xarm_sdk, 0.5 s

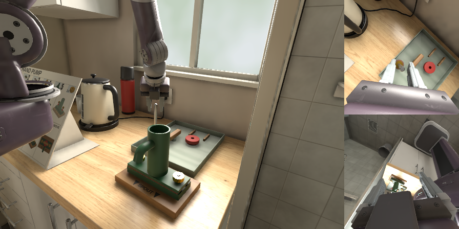R 342 -111 324, 3 43 -90, -80 -53 -28, 94. L 107 574 158, -23 38 -90, 84 54 1, 33. Base. Camera 493 44 375, -47 81 -35, 85 52 6
right.set_servo_cartesian([341.8, -111.2, 323.7, -162.7, 19.3, -50.7])
right.set_gripper_position(850)
left.set_servo_cartesian([107.4, 574.2, 157.8, 179.3, -26.3, 123.3])
left.set_gripper_position(301)
base.move(0.0, 0.0, 0.0)

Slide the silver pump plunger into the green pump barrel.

right.set_servo_cartesian([341.7, -111.1, 323.7, -162.7, 19.4, -50.6])
left.set_servo_cartesian([107.7, 573.5, 167.7, 179.3, -26.3, 123.3])
left.set_gripper_position(2)
base.move(0.1, 0.1, 0.0)
